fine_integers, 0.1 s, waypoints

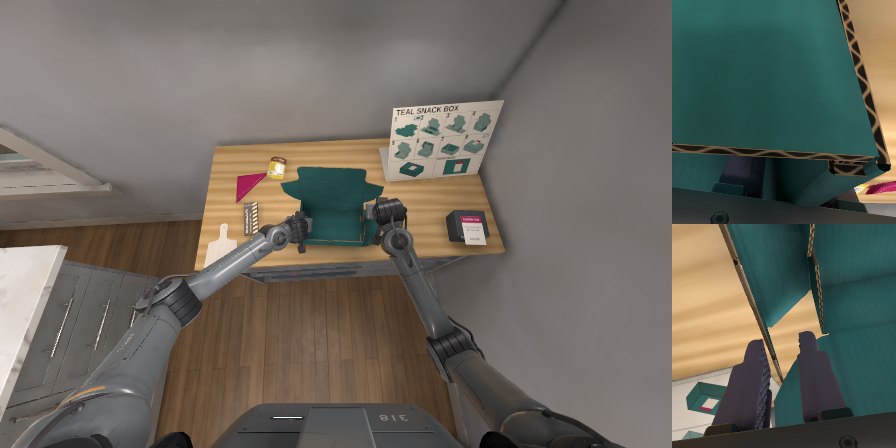R 551 -143 145, 44 -2 -90, 4 100 0, 24. L 567 142 27, 53 7 -85, 3 99 10, 26. Base. Head 0 69. Camera 216 0 876, 36 0 -93, 0 -100 0
55063,-14346,14541,556,26866,-136,2359,56654,14197,2690,806,25835,1197,2587,0,0,0,-14,11995

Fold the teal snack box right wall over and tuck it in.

55139,-16434,16233,540,26867,-102,2358,56457,14204,1717,809,25585,1251,2587,13,43,-4,31,11985
